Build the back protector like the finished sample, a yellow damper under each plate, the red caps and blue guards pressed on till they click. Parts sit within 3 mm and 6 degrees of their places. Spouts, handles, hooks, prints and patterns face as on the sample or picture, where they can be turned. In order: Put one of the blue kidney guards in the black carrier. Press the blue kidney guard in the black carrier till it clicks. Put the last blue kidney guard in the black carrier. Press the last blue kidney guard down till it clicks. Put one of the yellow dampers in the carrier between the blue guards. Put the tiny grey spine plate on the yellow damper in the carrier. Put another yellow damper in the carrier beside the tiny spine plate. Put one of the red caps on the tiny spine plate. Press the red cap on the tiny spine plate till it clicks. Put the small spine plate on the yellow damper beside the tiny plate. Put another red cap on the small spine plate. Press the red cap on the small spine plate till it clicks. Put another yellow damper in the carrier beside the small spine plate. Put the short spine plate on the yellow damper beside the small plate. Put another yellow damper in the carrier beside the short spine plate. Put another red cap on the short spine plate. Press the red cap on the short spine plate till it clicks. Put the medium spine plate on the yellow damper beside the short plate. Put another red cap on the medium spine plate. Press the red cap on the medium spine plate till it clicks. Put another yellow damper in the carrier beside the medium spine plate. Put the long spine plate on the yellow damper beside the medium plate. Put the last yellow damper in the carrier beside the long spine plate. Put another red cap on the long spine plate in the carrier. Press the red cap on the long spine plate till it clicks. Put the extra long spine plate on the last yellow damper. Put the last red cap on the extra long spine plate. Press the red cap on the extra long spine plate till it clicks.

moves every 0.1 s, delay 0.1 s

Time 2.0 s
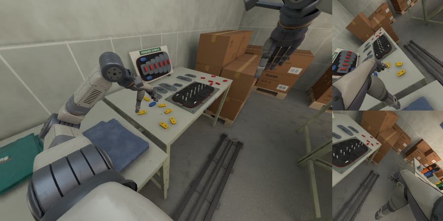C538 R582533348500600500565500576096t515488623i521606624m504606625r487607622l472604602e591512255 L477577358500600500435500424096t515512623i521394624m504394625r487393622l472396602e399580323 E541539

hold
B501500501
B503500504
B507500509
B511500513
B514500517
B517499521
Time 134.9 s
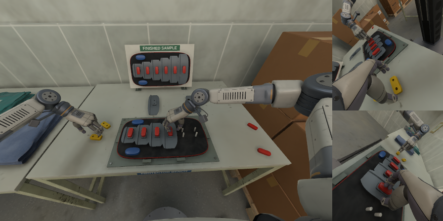C543 R510618339497600501401497490027t515523625i524566623m506566623r490540566l479539560e604544311 L403620335500600500400500509072t515497624i524410625m506410625r490460566l479461559e366569263 E496544

Ri500508504m500509504
R505525502i500509504m500510504
R504527502i500510504m500510504
R504529502i501511504m500511504
R504530502i501512504m500512504
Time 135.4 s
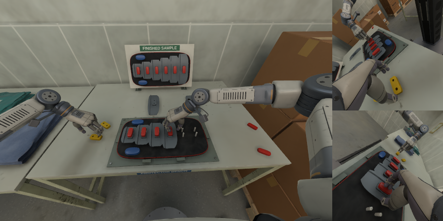C543 R510618339496600501401496490028t515523625i523566624m506567624r490540566l479539560e604544311 L403620335500600500400500509072t515497624i524410625m506410625r490460566l479461559e366569263 E496544

Ri501513504
Ri501514504m501512504
Ri501515504m501513504
R500503505499500500500t500501499m501511504
hold
Rt500501500i500508501 L500502503
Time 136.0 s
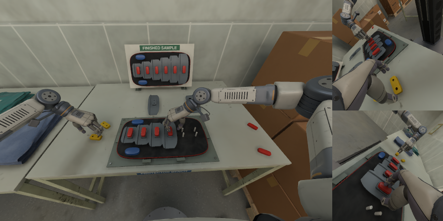C544 R510616339493600499401493490038t515524624i524577628m507577628r490540566l479539560e605545309 L403620334500600500400500509072t515497624i524410625m506410625r490460566l479461559e366569262 E496544

Ri499494498m500494498
R500499498i499490498m500491498
Ri500489498m499490498
Ri500491498m499491498
R502500501i500493498m499491498 L500503501
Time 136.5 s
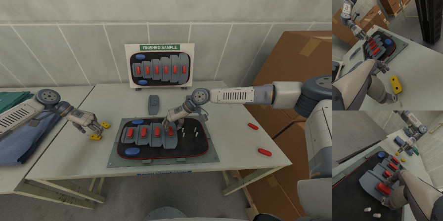C544 R509618339495600500401495490033t515525625i524572626m506573627r490540566l479539560e605545310 L404620334500600500400500509072t515497624i524410625m506410625r490460566l479461559e366569261 E496544

R503491502501503498500i500494498m500493498 L500513501
R505484506501506497500t500494500i500502499m500500498e500481497 L500523501
R509486516500512497500t500482500i500519501m500516500e501481496 L500525500
R513494525500516498500t500480500i500523501m500522501e501486496 L500521500t500494500i500506500m500506500
R516499530500518498500m500517500 L500514500t500488500i500512500m500512500
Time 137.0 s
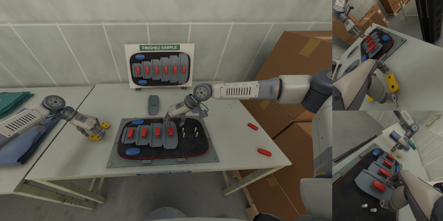C544 R512613343499600501400499503051t515513625i524579626m506578625r490540566l479539560e605539309 L403629334500600500400500509072t515497624i524410625m506410626r490460566l479461559e367571262 E496544

R517499531500519498500 L500508500t500488500i500512500m500512500
R517499531500519499500 Lt500489500i500511500m500511500
R516500531501519500500 Lt500497500i499500500m500501500
R516500531501519500500 Lt501491499i499502499m500502499r500499498l500499498
R516500531500518499500e499497500 Lt502484498i499504499m500504498r500500497l501500497
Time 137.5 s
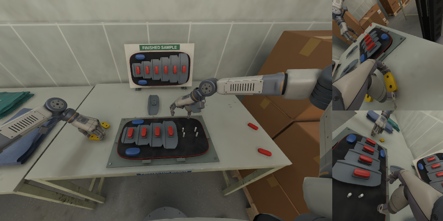C544 R521612360500600501407500537072t515503625i524590625m506590625r490540566l479539560e605535307 L403631335501600500400501509056t514490625i524419626m506419626r490460566l479461559e367573262 E496544

R516500530500518500500e500503501 L499500500i499506500r500500497l501499497
R517501531500519500500e501506501 L500495500t502484499i499509500m500508499r500500497l501499497
R517500531501519500500e497500502 L501481500500498500500t501485499r500500497
R517499530501518500500e496500503 L504468500500494500500
R516499529501518500500e495504505 L515464500500488500500r500500497l500500498
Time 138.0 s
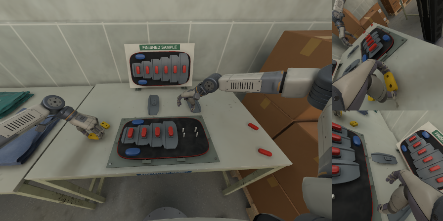C544 R530612376501600501425500566072t515503625i524590625m506590625r490540566l479539560e604535307 L404626334500600500400500506055t515489624i524419626m507419625r490460561l479460555e366571261 E496544

R517500530500519500500 L528466501500483500500
R517500530500519500500e493505506 L540476501500481500500
R517500531501518500500e492504506 L546486501500480500500i500508499r500499498l500499498
R517500530501518500500e489502508 L550494501500481499500
R517500531501519499500 L551498502500481499500
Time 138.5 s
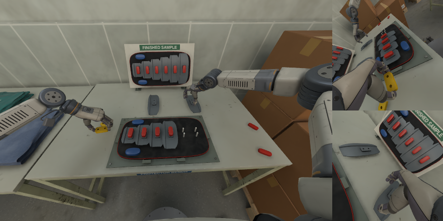C544 R539612393500600501452500588072t515503625i524590625m506590625r490540566l479539560e601538310 L422613335499600500403499475054t515489624i524419626m507419625r490459558l479459552e365567258 E496544

R517502530500519499500 L551500501500480499500r500499499l500499499
R516505529500518500500 L551500501500480500500
R513510524501517500500 L551500501500480500500
R510514518501515500500e488514509 L551500502500480499500r499499499
R506510510501509500500 L551500501500480499500
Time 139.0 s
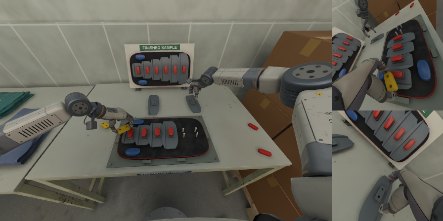C544 R547615407501600501483500599072t515503625i524590625m506591625r490540566l479539560e593540315 L449613336499600500418499442054t515489624i524419625m507419625r490458557l478458551e368569266 E496544

L550499501500481500500e523507536
R500500500 L550499501500481500500e529509539
R500500500 L550500502500480500500e536511541
L550501502500480499500e542511541
L551500502500480499500
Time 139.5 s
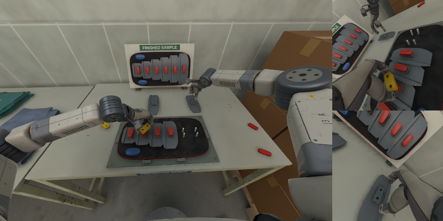C544 R548617409501600501488499599072t515503625i524590625m506591625r490540566l479539560e592543317 L476613337500600500443500418054t515489624i524419625m507419625r489458556l478458551e382574286 E496544

L551500501500480500500
L551500501500480500500
L551500501500481500500
L551500501500481500500
L550500501501481500500e566501520
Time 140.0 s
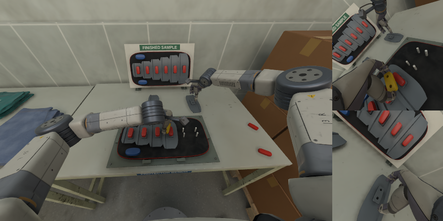C544 R548617409501600501488499599072t515503625i524590625m506591625r490540566l479539560e592543317 L503613338500600499476499403054t515489624i524419625m507419625r489458556l478458551e412579306 E496544

L548501501501481500500e565500514
L538506501500484500500e552502507
L526511500500488500500
L511509501500494500500
L502504500500498500500
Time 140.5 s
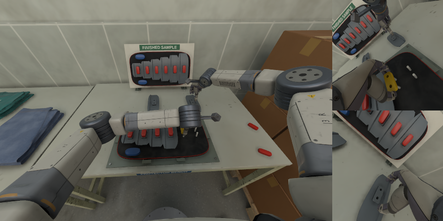C544 R548617409501600501488499599072t515503625i524590625m506591625r490540566l479539560e591543317 L523616338500600500504500400054t515489624i524419625m507419625r489458556l478458551e440581312 E496544

hold
hold
hold
hold
L501500501
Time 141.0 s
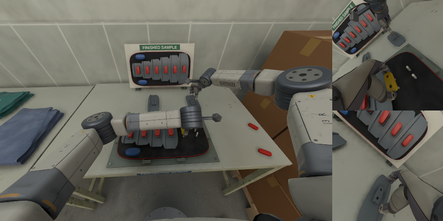C544 R548617409501600501488499599072t515503625i524590625m506591625r490540566l479539560e592543317 L523616338500600500505500400054t515489624i524419625m507419625r489458556l478458551e442581312 E496544

hold
hold
hold
L500502501
L500504501500499500500
L500506501
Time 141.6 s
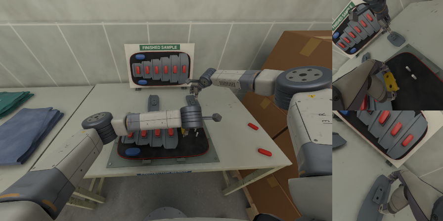C544 R548617409501600501488499599072t515503625i524590625m506591625r490540566l479539560e592543317 L523617339500600500505500400054t515489624i524419625m507419625r489458556l478458551e442582312 E496544

L500506500
L500505500
L500505500
hold
hold
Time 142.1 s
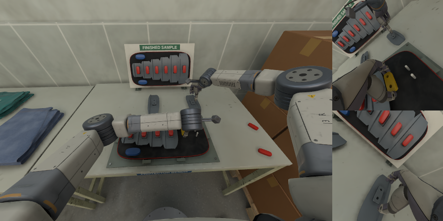C544 R548617409501600501488499599072t515503625i524590625m506591625r490540566l479539560e592543317 L524620339500600500506500400054t515489624i524419625m507419625r489458556l478458551e442583311 E496544

hold
R500514501 L500506500
R500527501499500500500 L500513500
R500529501 L500516501
R500521501t500505500i500493500m500494500 L500514501
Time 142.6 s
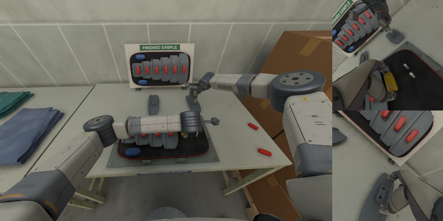C544 R548624409501600500488500599072t515503625i524590625m506591625r490540566l479539560e591546317 L523623339500600500506500400054t515489624i524419625m507419625r489458556l478458551e442585311 E496544

R500512500t500511500i500487500m500488500 L500509500
R500506500t500511500i500487500m500488500 L500505499t501488499i499506499m499505499
R500503500t500510500i500501500m500489500 L500503500t500496500i500502500m500502500
Rt500503500i499499500m500501500r500500499 L500501500t500501500i500499500m500499500
Rt500509499i499496499m500499499r500500497l500500498 L500490500t500503500i500497500m500497500
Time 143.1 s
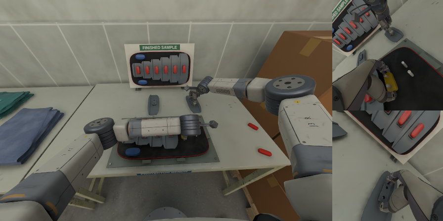C544 R548628409500600501488500599057t515510625i524582625m506581626r490540566l479539560e590550318 L523627339500600500506500400056t515490624i524419625m506419625r489458556l478458551e442587310 E496544

Rt501514499i499492500m500496499l501500497 L499477500500499500500t500501500i500499500m500499500
Ri500494500m500494499r500500497 L489468502500496500500t500502500i500497500m500497500e494481507
Rt501515499i500491500m500492499r500500497l501501497 L475467505500491500500t500506500i500493500m500493500r500502502l500501501e483468510
R500499500r500500497 L460479507500488500500t500505500i500493500m500493500r500502506l501502505e469463508
R500495500i499491499r500500497l500500498 L450492508500488500500l500502504e459466503
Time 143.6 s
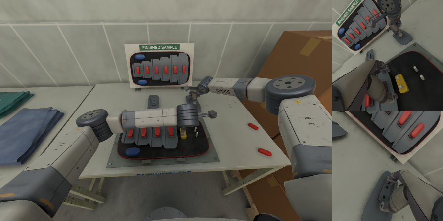C544 R548628409500600500488500599055t515511625i524581626m506581625r490540562l479539556e590550318 L516614340500600500515500401068t515495625i524412625m506412625r490459557l478459551e438579313 E496544

R500485500500497500500r500500497l500500498 L445499508500488500500l501502504e457477497
R499477500500493500500 L444500508499487500500r500500502l501502503e458490492
R499475498500487500500t501516498r500501498l500501498 L445500508499487500500r500500502l501501503
R499479496500483500500 L445500509500488501500r500500502
R498483494500481500500e511500495 L445500509500488501500r500500502
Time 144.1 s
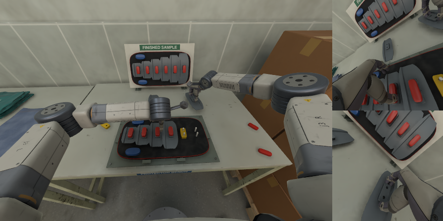C544 R548619409501600500475500597055t515510625i524580626m506580625r491540558l479540553e593547317 L487613344501600500537500407072t515497624i524410625m506410625r490460564l479462558e416569310 E496544

R497485491500480500500r499501499l500501499e511499494 L445500508500488500500r500500502l500500501
R496487488500480500500 L445500508500488500500
R495488486500481500500 L445500508500487501500l500499501e465496479
R495491485499481500500t502516499r500501499l500501499 L446500509500487501500e469494479
R495493485499481500500 L446500509500488500500e470495477
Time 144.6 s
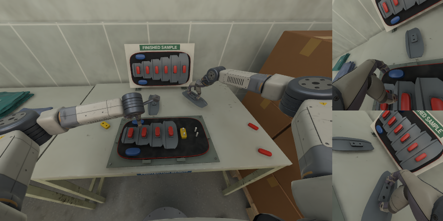C544 R546612403501600501442500582055t515510624i524580625m506580625r490541557l478541551e599548314 L458613349500600500557500418072t515497624i524410625m506410625r490460566l478461559e396568300 E496544

R494495484500480500500 L445500508500488500500e472497476
R494496483500480500500 L445500508500488500500e475495477
R494496482500481500500 L446501508500487500500
R494498482499481500500 L445502508500487501500
R494499483499480500500 L446505508500488501500
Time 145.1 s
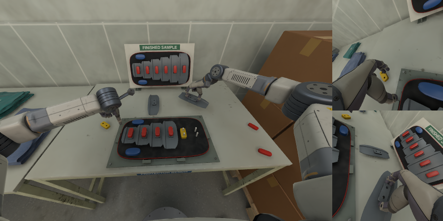C544 R542610394501600501417500556055t516510625i524580625m506580625r490542556l478542551e602551311 L428613353501600500575500434072t515497624i524410625m506410625r490460566l478461559e381566287 E496544

R494499483500480500500 L450510508500488500500
R494500483500481500500 L462516506500490500500
R494500482499481500500 L477519503500493500500
R494500483499481500500 L490513501500496501500
R494501483499481500500e497501502
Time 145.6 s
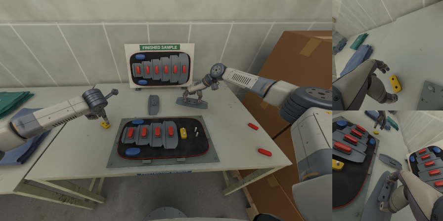C544 R539609384501600501403501523055t516510625i524580625m506580625r490542556l478542551e603554311 L408620356501600500585499447072t515497624i524410625m506410625r490460566l478461559e375568279 E496544

R494500483500481500500e497500502 Le500496501
R494499482500481500500e497501502
R494500482499481500500t500516498r500501500e496502502
R494500482499480500500e494501504
R494500483500480500500
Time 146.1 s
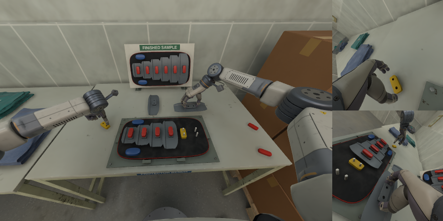C544 R536610375501600500401501487055t516510625i524580625m506580625r490543556l478542551e601555312 L408620356500600500585500448072t515497624i524410625m506410625r490460566l478461559e375567279 E496544

R494500483500481500500
R494500482499481500500 L500500500
R493500483499481500500
R493500483500481500500
R494500483500481500500
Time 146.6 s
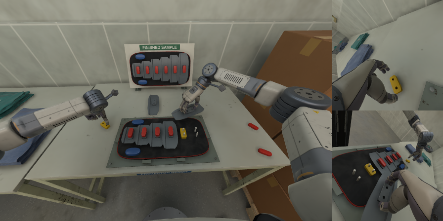C544 R533610366500600501412500453055t515510624i524580625m506580625r490543556l478542551e598556314 L408620356500600500585500448072t515497624i524410625m506410625r490460566l478461559e375567279 E496544

R494500482499481499500e493496504
R494500482499481499500
R494500483500481500500
R494499483500481500500
R494500482499481500500
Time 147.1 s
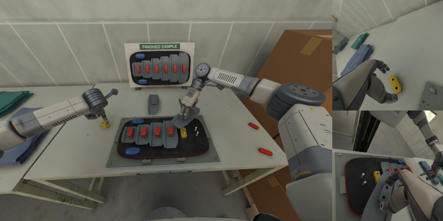C544 R530608356500600501434501425055t515510624i524580625m506580625r490543556l478542551e595555316 L408619356500600500585500448072t515497624i524410625m506410625r490460566l478461559e375567279 E496544

R494500482499481500500
R494500483500481500500
R494500483500481500500e493497503
R493501482500480500500e490496505
R494502483500481499500
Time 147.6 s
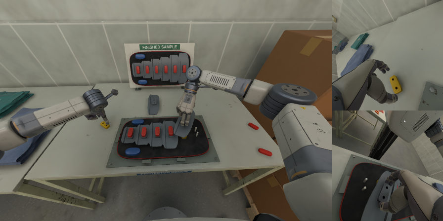C544 R527610347500600500465500407055t515510624i524580625m506580625r490543556l478542551e591556317 L408620356500600500585500448072t515497624i524410625m506410625r490460566l478461559e375568279 E496544

R494504483499481499500
R494506485499481500500
R496511488500481500500
R498513492500483500500
R499509496500489500500
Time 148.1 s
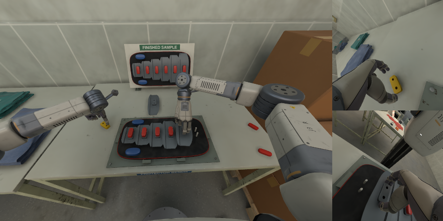C544 R524613339501600501499501400055t515510624i524580625m506580625r490543556l478542551e587557319 L408620356500600500585500448072t515497624i524410625m506410625r490460566l478461559e375567279 E496544

hold
R500500500
hold
hold
R499503500
R499505499
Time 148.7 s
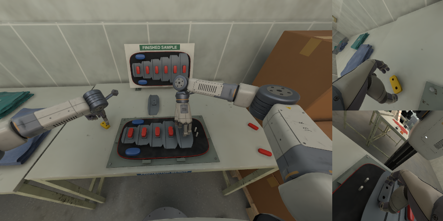C544 R524615338500600501506500400055t515510624i524580625m506580625r490543556l478542551e585558320 L408620356500600500585500448072t515497624i524410625m506410625r490460566l478461559e375567279 E496544

R500506499e500498500
R500505499e500499500
R500504500
R500505500
hold
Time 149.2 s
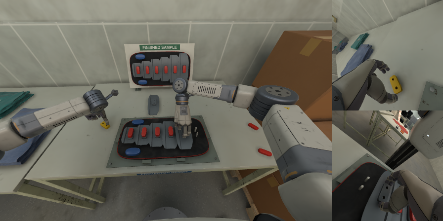C544 R524618338500600501506501400055t515510624i524580625m506580625r490543556l478542551e585559320 L408620356500600500585500448072t515497624i524410625m506410625r490460566l478461559e375567279 E496544

hold
hold
R500505500 L500512500
R500510500 L500524500
R500510500 L500527500
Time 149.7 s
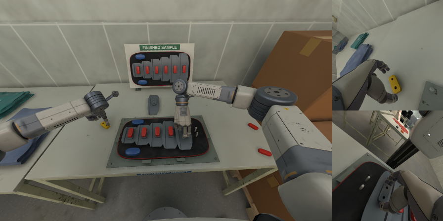C544 R524620338500600501506501400055t515510624i524580625m506580625r490543556l478542551e585560320 L408624356500600500585500448072t515497624i524410625m506410625r490460566l478461559e375568279 E496544

R500506500t501512500i500495500m499495499 L500520500t500495500i500506500m500506500
R500503500t500504500i500498500m500498500 L501513500t500488500i500512500m500512500
R500500500t500499500i500501500m500501500 L501507500i500512500m500512500
R500490500500502500500t500497500i500503500m500503500 Lt500490500i500511500m500511500
R501480500500505500500t500499500i500501500m500502500 Lt501498500i499500500m500501500
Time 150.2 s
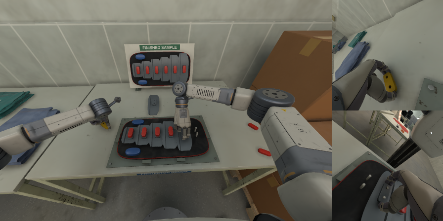C544 R524622338500600500505500400058t515508624i524581626m506581625r490543556l478542551e584561320 L408631356500600500585501448056t514491625i524420626m506419625r490460566l478461559e376572280 E496544

R509477502500511500500t500496500i500506500m500506500r500499501l500499501 Lt501491499i499502499m500502499r500500498l501500499
R519481503500516500500t500498500r500498504e524489491 L500502499500500499500t502485499i499504499m500504499r500500497l501500497
R527489504500519500500t500499500r500499503l500499504e530491487 L500500499t501484499i499506500
R530495505500520500500m500501500r500499507l501497505 L500495500t501484499i499508500m500508499r500500497l501500497
R530499504499519500500l501498505 L501481500500502500500i499509499r500500497e498489500
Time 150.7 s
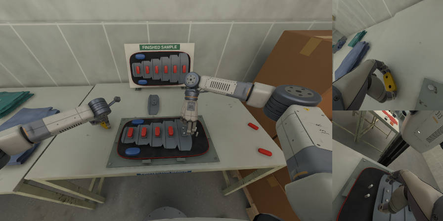C544 R532612339501600501480501402067t515506625i524587626m506587625r490541560l478541554e594556316 L408631356500600500585500448055t515489624i524419626m507419625r490460563l479461557e376572279 E496544

R531500504500519500500l501499504 L504468500500504500500l500500498
R532500504500520500500r500500502 L517462497500506500500r500499497l500500498
R531501504500520501500l500500502 L533465495500509500500
R531501505500519501500r500500501 L546475495500511500500r500499497l500499498
R531500505500519500500 L553486494499511500500e517497522
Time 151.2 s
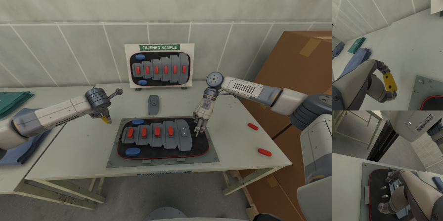C544 R549613342500600500446500416067t515506625i524587626m506587625r490541565l479539559e610557306 L418615355500600501579500439054t515489625i524420625m507420625r490459559l479460554e376567281 E496544

R531499505500519500500 L555495493499511500500e520498524
R531500504500519500500 L556498493500511500500r500499498l500499499
R531500504500519500500 L556500493500511500500
R531500505500519499500e518496478 L557500493500511500500
R531500505500519499500e517496477 L557501493500511500500
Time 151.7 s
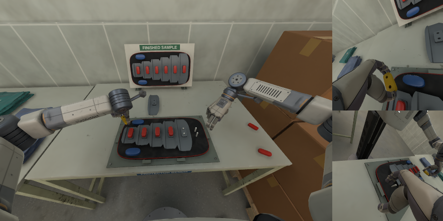C544 R565613344500600500420500440067t515506625i524587626m506587625r490541566l478539559e622557294 L448613351500600500565500424054t515489625i524420625m507420625r490458556l478459552e388567293 E496544

R531500504501519500500e516498478 L556500492500511500500
R531500504501519500500e515500477 L556500492499511499500
R531500504500519500500e513499479 L556500493499511499500
R530499505500520500500 L556500494500511500500
R531500505500520500500 L556500493500511500500e542498518
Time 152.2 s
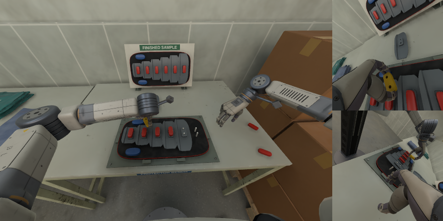C544 R582613347500600500404500472067t515506625i524587626m506587625r490541566l478539559e630556283 L478613347500600500548500412054t515489625i524420625m507420625r490458556l478459551e407569306 E496544

R531500504500519500500 L556500493500511500500
R531500504501519500500 L556499493500511499500e542492513
R531499505501519500500 L556500492500511499500e542487511
R531500504500519500500 L556500492501511500500e544488509
R531501504500519500500 L556500493500511500500t500484498i500508499r500499500l500499499e546494506
